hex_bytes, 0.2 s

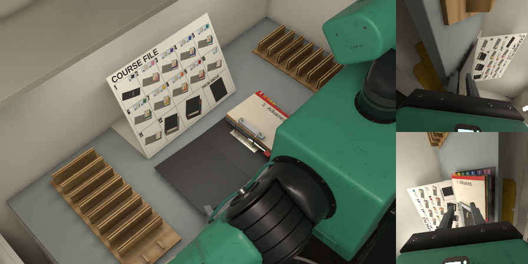R 305 1115 896, -60 54 59, 37 84 -39, 40. L 29 1212 630, -35 34 87, -6 -94 34, 20. Base. Camera 2086, 0 79 61, 100 0 0

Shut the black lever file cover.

A6673582B6DF7BC80E99A7DB8A683276C8228C4D86800800800
